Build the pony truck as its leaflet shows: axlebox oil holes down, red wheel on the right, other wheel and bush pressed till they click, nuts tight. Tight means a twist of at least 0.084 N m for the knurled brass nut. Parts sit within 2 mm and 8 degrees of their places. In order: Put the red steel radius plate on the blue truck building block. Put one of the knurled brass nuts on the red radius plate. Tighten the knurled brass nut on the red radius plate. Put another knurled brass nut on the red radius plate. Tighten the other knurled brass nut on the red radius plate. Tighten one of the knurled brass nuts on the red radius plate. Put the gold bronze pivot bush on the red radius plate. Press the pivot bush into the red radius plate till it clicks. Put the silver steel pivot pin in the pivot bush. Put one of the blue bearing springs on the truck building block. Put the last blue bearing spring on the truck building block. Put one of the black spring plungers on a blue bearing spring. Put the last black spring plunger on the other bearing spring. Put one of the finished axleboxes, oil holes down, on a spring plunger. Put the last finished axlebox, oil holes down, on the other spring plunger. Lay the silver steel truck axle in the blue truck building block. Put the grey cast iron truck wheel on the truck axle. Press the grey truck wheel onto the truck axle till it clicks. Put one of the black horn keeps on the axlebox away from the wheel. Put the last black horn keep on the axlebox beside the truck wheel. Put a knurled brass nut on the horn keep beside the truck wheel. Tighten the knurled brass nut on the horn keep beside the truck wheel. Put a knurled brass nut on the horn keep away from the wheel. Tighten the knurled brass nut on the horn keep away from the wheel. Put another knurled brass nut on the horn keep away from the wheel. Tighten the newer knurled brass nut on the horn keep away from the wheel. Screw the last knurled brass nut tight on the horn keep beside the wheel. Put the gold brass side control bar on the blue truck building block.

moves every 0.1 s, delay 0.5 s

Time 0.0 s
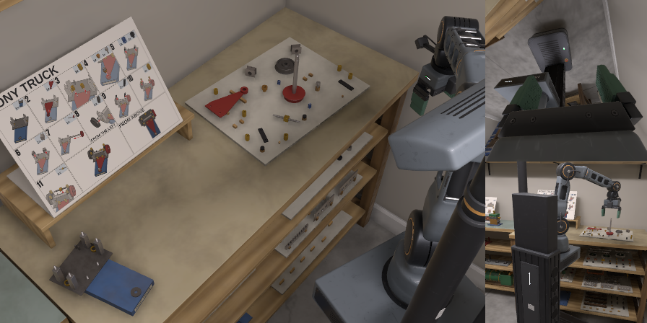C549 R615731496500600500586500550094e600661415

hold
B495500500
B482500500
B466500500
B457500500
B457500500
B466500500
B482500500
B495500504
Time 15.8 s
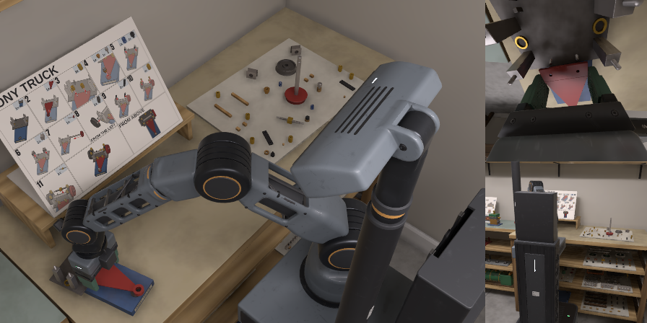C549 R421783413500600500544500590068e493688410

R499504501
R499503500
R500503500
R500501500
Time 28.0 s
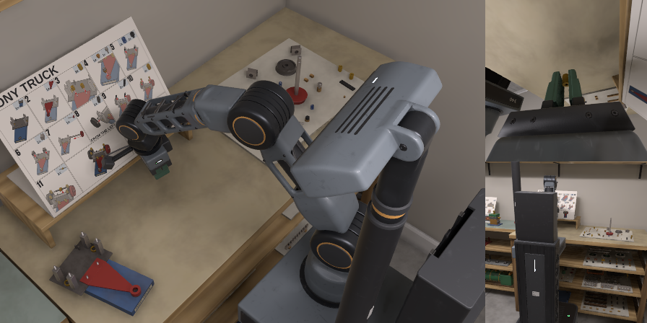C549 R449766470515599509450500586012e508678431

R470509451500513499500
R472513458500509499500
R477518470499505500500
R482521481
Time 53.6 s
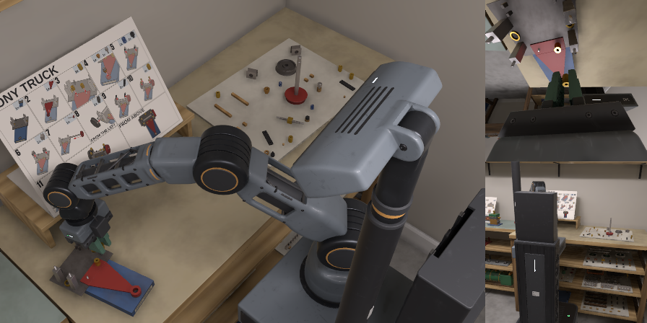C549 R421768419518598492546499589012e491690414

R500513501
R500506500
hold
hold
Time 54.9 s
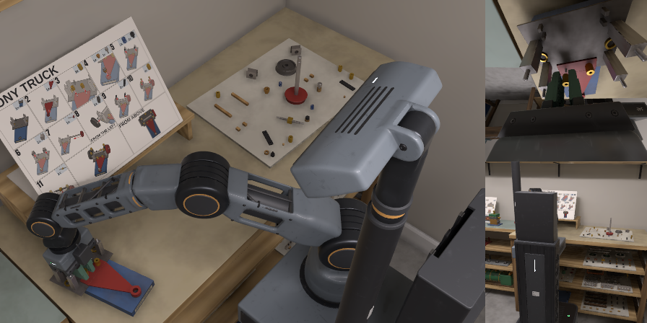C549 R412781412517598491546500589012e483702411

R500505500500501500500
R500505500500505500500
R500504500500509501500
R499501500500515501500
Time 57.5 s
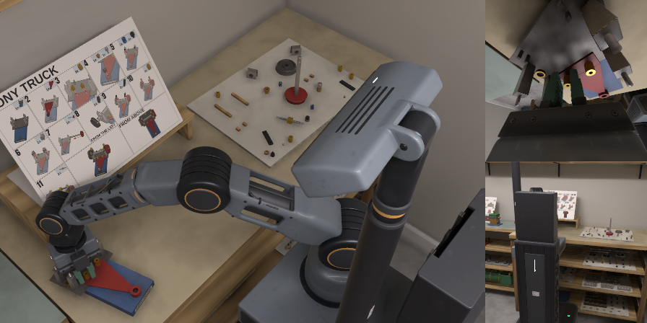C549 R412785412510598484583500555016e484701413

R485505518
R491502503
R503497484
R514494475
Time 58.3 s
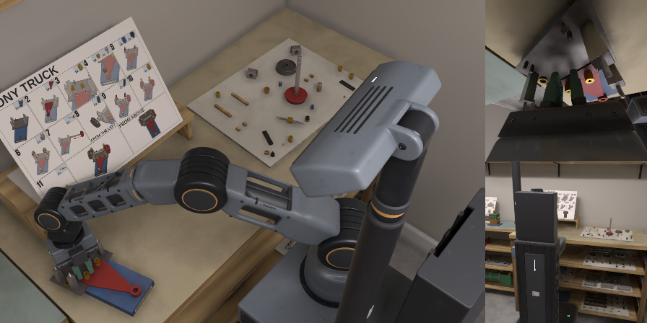C549 R410785415510598484583500555016e483704414

R485506519
R491503503
R504497485
R514494475
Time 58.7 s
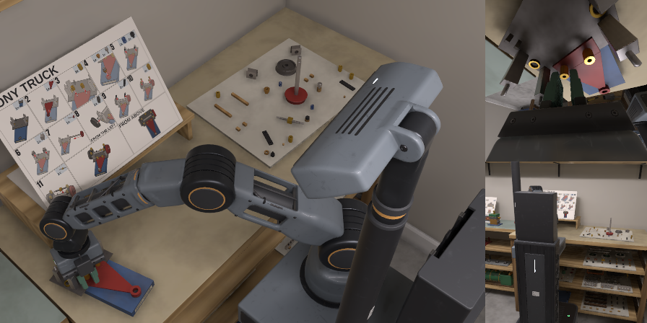C549 R415784408510598484583500555016e486697412

R515494481
R509497496
R497502516
R486506525
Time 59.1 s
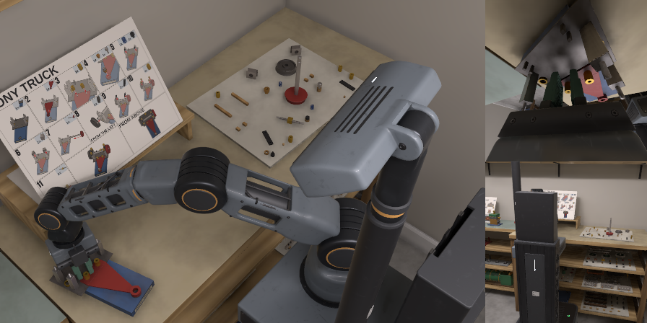C549 R410785415510598484583500555016e483704414

R485506519
R491502503
R504497485
R514494475
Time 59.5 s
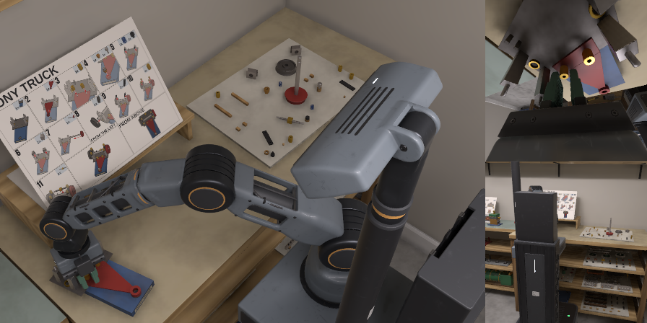C549 R415784409510598484583500555016e486698412

R515494481
R509497496
R497503516
R486506525
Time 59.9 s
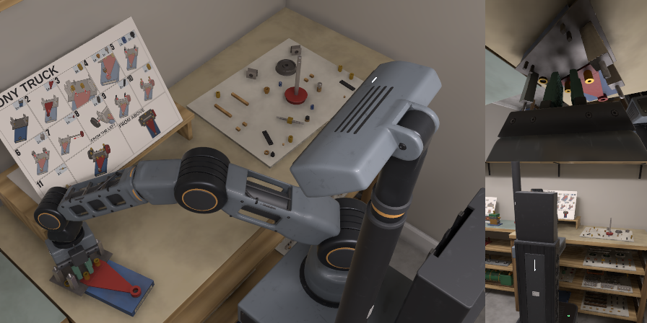C549 R410785415510598484583500555016e483704414

R485506519
R491503504
R504497484
R515494475
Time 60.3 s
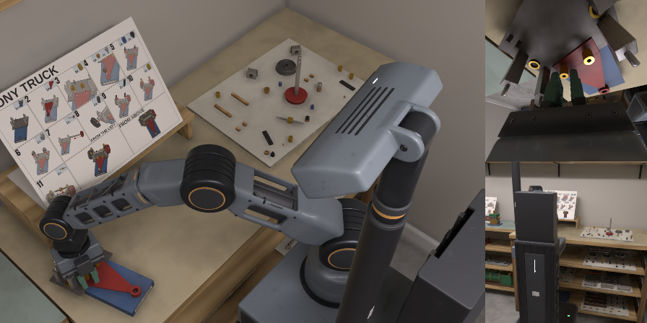C549 R415784409510598484583500555016e486698412

R515494481
R509498497
R496503516
R486505526
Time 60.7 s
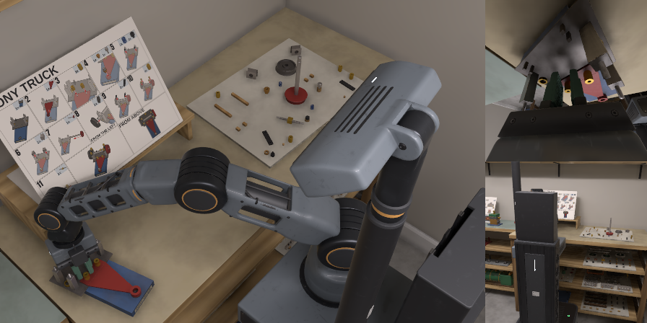C549 R410785415510598484583500555016e483704414

R488505519
R495503505
R503499493
R506497489
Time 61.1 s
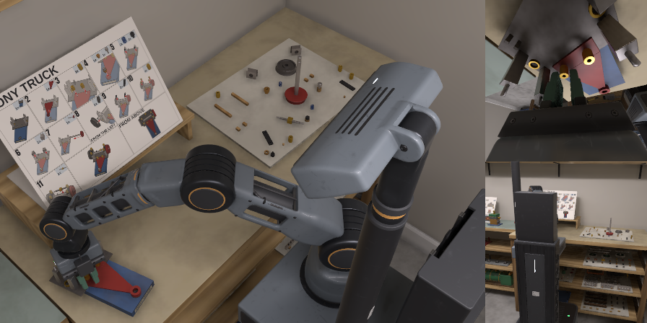C549 R415784409510598484583500555016e486698412

R505498492
hold
R500500500
hold
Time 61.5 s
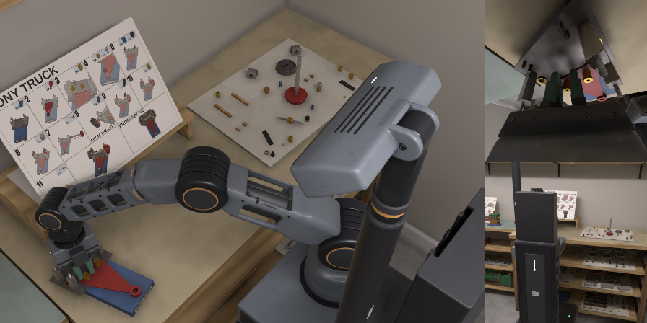C549 R411785415510598484583500555016e483703414

hold
R498500499
R497500496
R502499491
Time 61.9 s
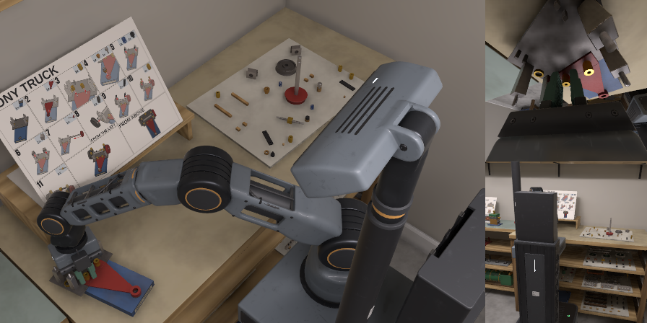C549 R412785412510598484583500555016e484700413

R507497486
R509497490
R506498500
R496503516
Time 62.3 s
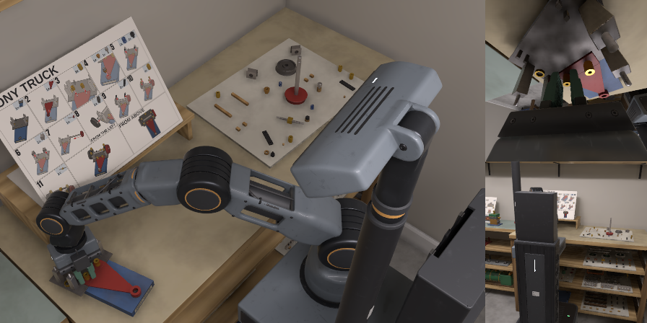C549 R412785411510598484583500555016e484701413

R486506525
R485506518
R491502503
R504497485
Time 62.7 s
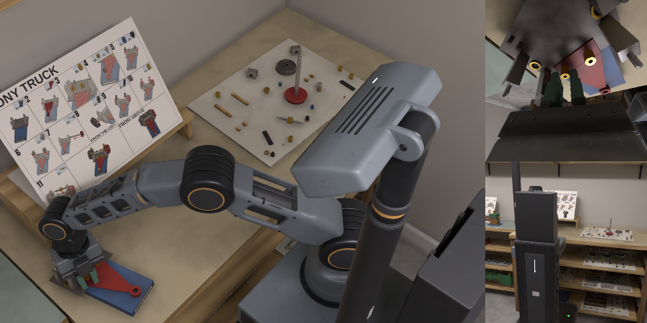C549 R415784408510598484583500555016e485698411

R514494475
R515494480
R509497495
R497502515
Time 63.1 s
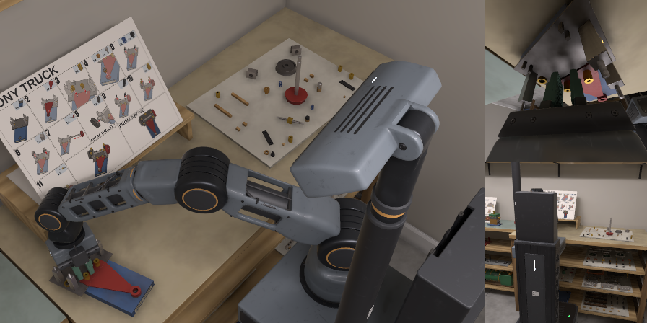C549 R410786415510598484583500555016e483703414

R486505525
R485505519
R491502504
R503497484
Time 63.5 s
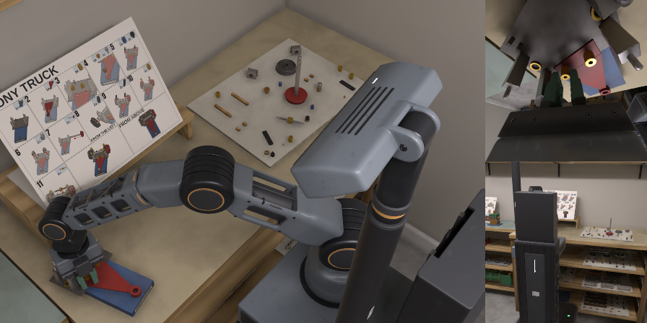C549 R415784408510598484583500555016e485698411

R514494474
R515495480
R510498495
R497503515
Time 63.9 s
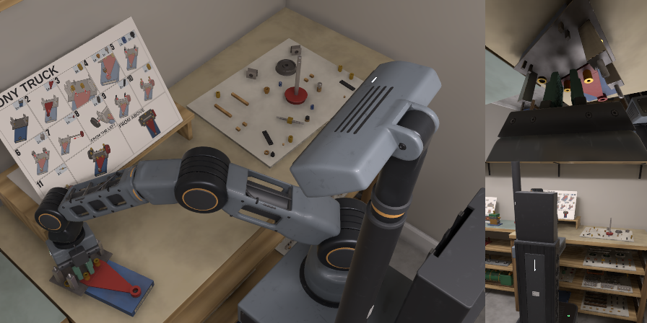C549 R410785415510598484583500555016e483703414

R486505526
R485505520
R491502504
R503497485
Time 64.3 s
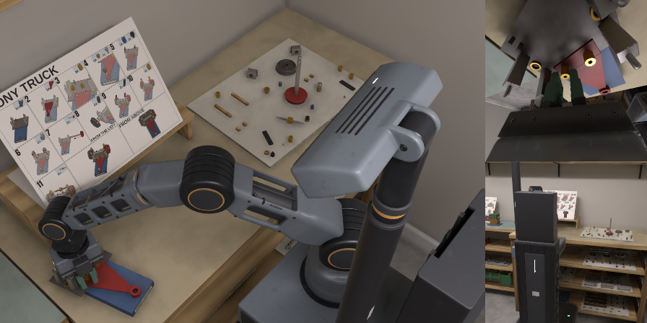C549 R414784408510598484583500555016e485698411

R514495475
R515495481
R510498495
R497503516
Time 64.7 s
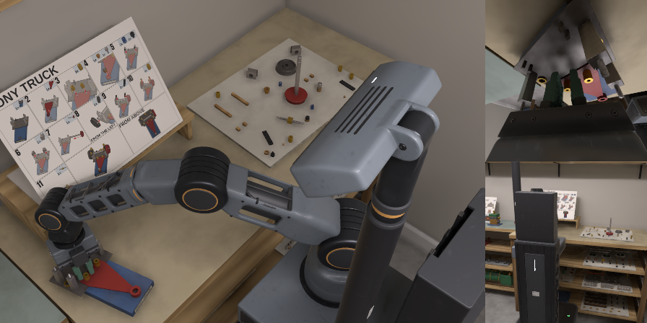C549 R410785415510598484583500555016e483703414

R486505526
R488505519
R495502505
R502499494
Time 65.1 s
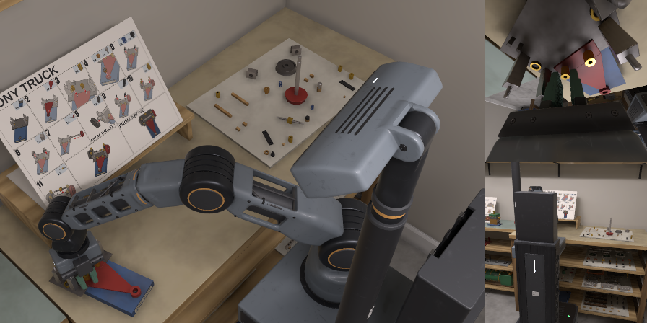C549 R415784408510598484583500555016e485698411

R506497489
R505498492
hold
hold
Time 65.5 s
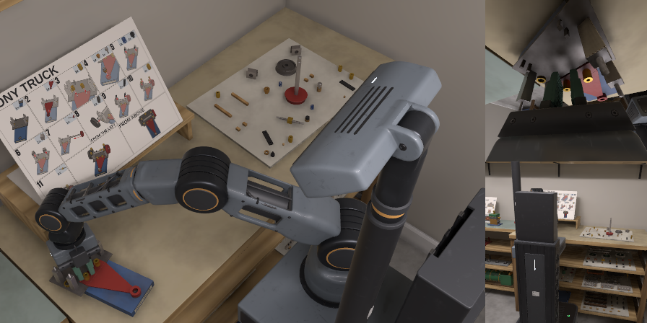C549 R411785415510598484583500555016e483703414

R500499500
hold
hold
hold
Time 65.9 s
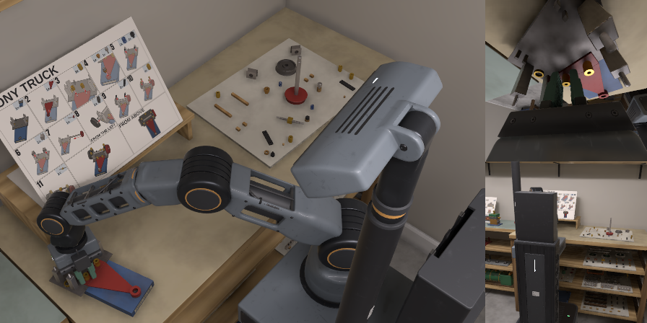C549 R412785412510598484583500555016e484701413

R500500500500496500500
R500500500500491500500
R500500500500484500500
R500500500501479500500
R500500500501476500500
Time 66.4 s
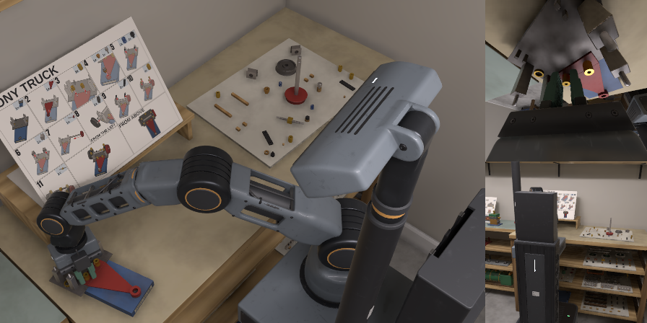C549 R412785412510598484583500555016e484700413

R500499500500477500500
R501499500499482499500
R500500500500488500484
R500501500500494500500
